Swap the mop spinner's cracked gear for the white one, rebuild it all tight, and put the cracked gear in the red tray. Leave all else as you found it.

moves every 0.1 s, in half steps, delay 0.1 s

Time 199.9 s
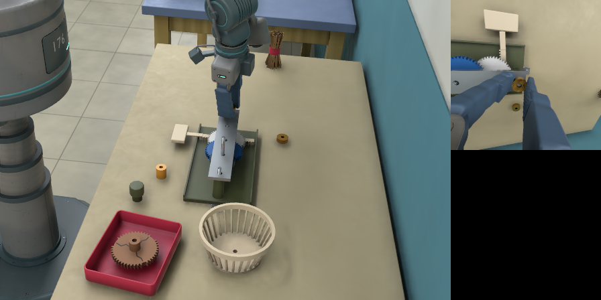C537 R513677521508598517540481589023e462531527

R509498491500618500500
R507498491500602500500
R503498492500584498500
R501498492500576498500
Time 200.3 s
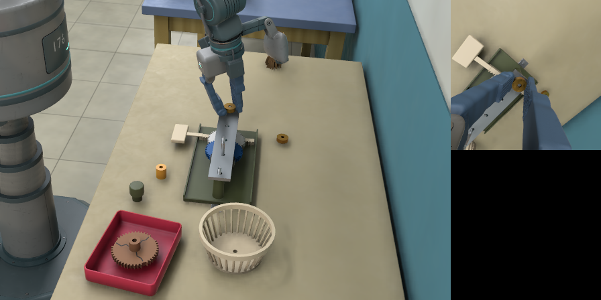C537 R515677519518598506593481530023e461529530

R501498492500570500500
R499498492500564500500
R499498492500562498500
R497498492500562498500
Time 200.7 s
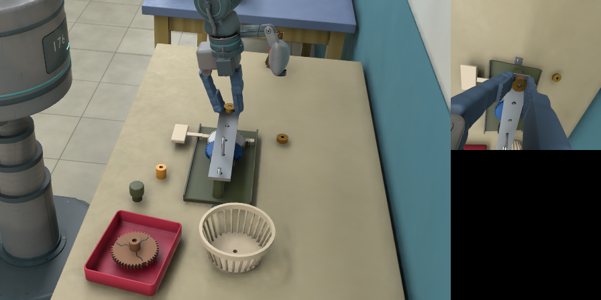C537 R515677518518598496596481480023e462528533

R497498492500564500500
R495498492500568500500
R495498492500570498500
R493498493500566498500
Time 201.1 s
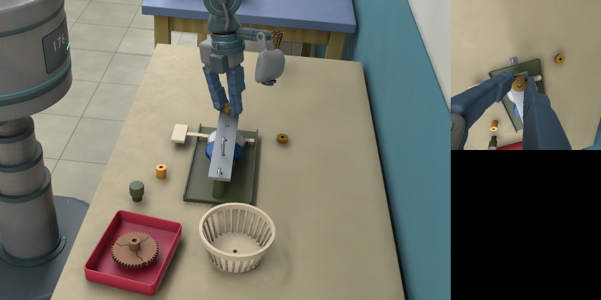C537 R514677516514598488576481438023e462528535

R493498495500556500500
R496498496500540500511
R498498498500520498500
hold
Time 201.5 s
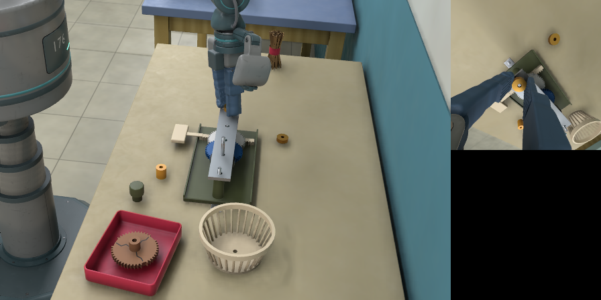C537 R513677515508598483546481413023e464529537

hold
R498496500
hold
hold
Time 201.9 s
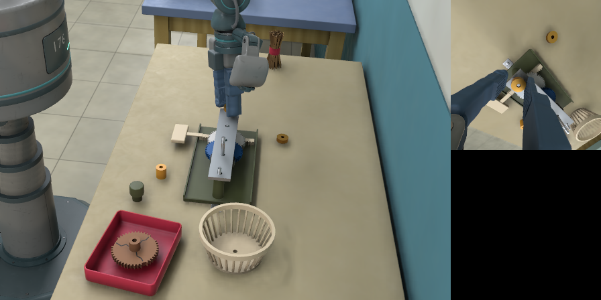C537 R513677515509598483543481412034e463529537

hold
R502498502500468500500
R508496503498434500500
R510496503498422500500
R507498507500426500500
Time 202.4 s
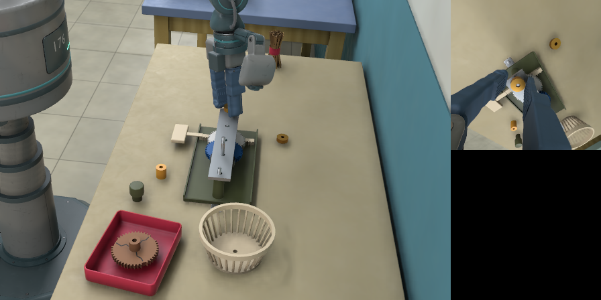C537 R514677515512598485563481424034e463529536

R503498510502432500500
R503498510500436500500
R503498510500436500500
R501498512500436500500
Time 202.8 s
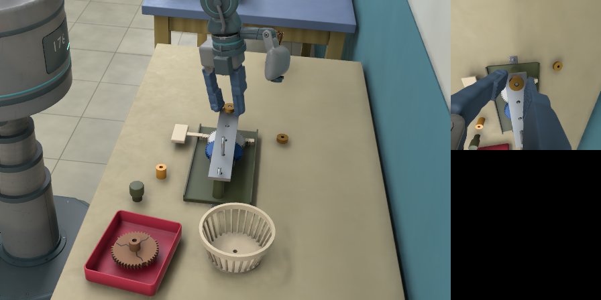C537 R516676516518598493592481465034e462528534

R500498514500434500500
R498496514500434500500
R495496513502426500500
R493498513502412500500
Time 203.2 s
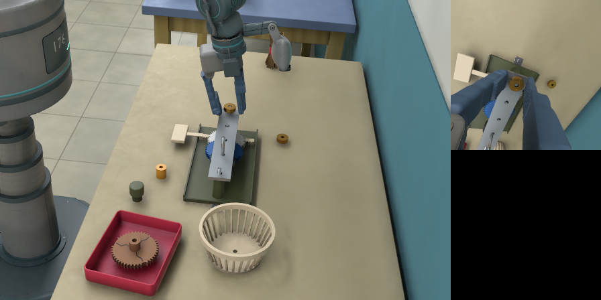C537 R516677519519598501598481511034e461529532

R492498515500400500500
R490498515500390498500
R483498514500384500500
R481498510500380500500
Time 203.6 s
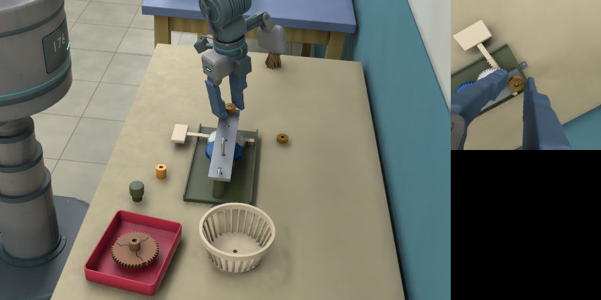C537 R515677522513598514567481572034e461530529

R479498506500380500500
R478498500500380500500
R480496498500380500500
R481498494500380502500
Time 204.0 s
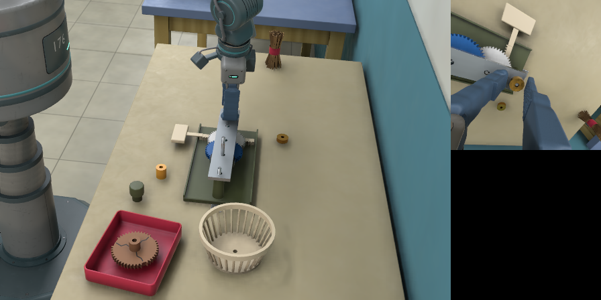C537 R511677523498598519486481597034e463533528

R483498490498380502500
R487498487498380500500
R490498487500380500500
R494498483500380500500
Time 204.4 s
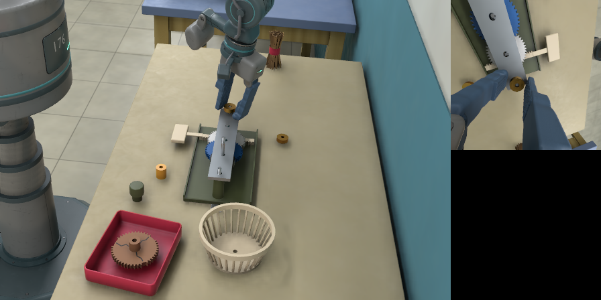C537 R508677520484598510416481550034e465535531

R498496482498380500500
R500496484498382500500
R504496483498382500500
R508498485498380500500
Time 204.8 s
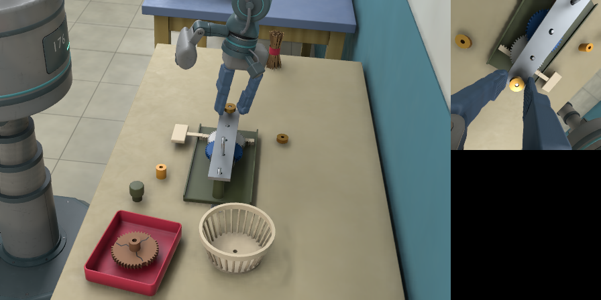C537 R507676517482598494408481466034e466534535

R513498490498388500500
R512500499498416500500
R508500503500448500466
R502500504500476500500
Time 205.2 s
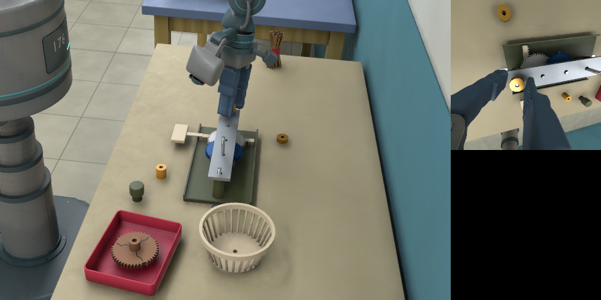C537 R510677514492598483459481411034e466532537

R500500502
R498498500500500498500
hold
R498498500
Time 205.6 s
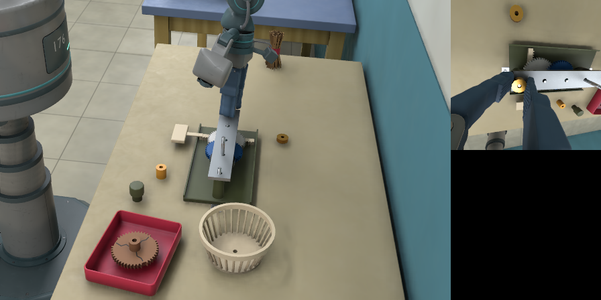C537 R510677515493598482469480407024e466532538

hold
hold
R496498500500520500500
R492498501500544500500
R491498505500576498500
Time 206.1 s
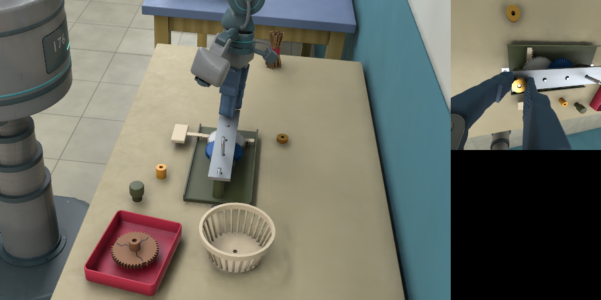C537 R510677515492598482460480411024e466532538

R487498508500604498500
R489498511500618498500
R491498513500620498500
R494498515500622498500
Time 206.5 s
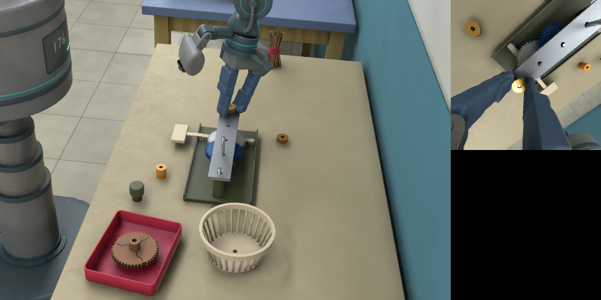C537 R508677517482598492409480462024e467535536

R498498516500622498500
R500498516500620498500
R504498516500620498500
R508498513500620500500
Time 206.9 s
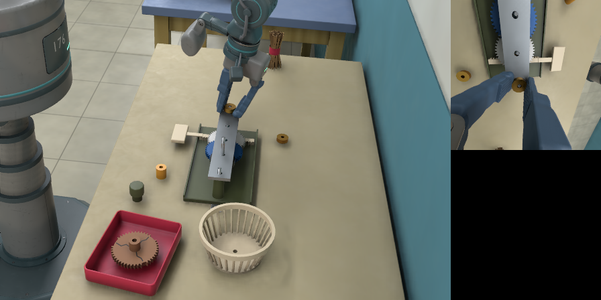C537 R508677520483598509414481547024e466536531

R509498511500620500500
R511498509500620498500
R513498507500620498500
R514498502500620500500
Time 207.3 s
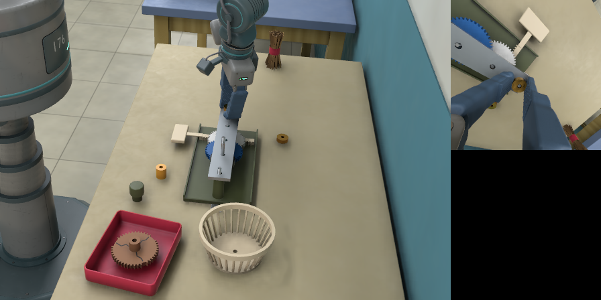C537 R511677522496598519482481597024e464534528

R514498498500620500500
R514498496500620500500
R511498493500618500500
R509498491500610500500
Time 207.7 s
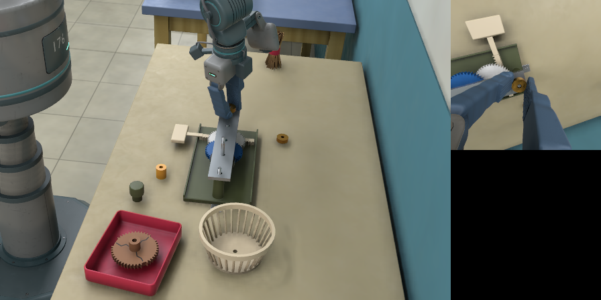C537 R514677521512598514564481574024e462531528

R507498491500604500500
R505498491500590500500
R501498492500574500500
R501498492500564500500
